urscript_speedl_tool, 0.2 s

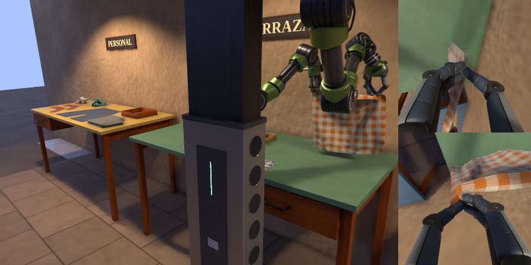R 776 203 1303, 26 93 27, -62 -5 78, 0, tips 0 -6 145, 12 5 147, -12 5 147. L 589 203 1491, 26 93 27, 62 -37 69, 0, tips 0 4 146, 12 -7 147, -12 -7 147. Base. Camera 1355, -1 26 96, 100 4 0

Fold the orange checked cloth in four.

speedl(in_tool([0.124, -0.019, 0.007, 0.00, 0.04, 0.00]), a=5) # right
rq_move(255) # right
set_thumb([0.000, 0.000, 0.000]) # right
set_index([0.000, 0.000, 0.000]) # right
set_middle([0.000, 0.000, 0.000]) # right
speedl(in_tool([0.005, -0.126, 0.004, 0.05, 0.02, -0.04]), a=5) # left
rq_move(255) # left
set_thumb([0.000, 0.000, 0.000]) # left
set_index([0.000, 0.000, 0.000]) # left
set_middle([0.000, 0.000, 0.000]) # left
set_base([0.000, 0.000, 0.00])
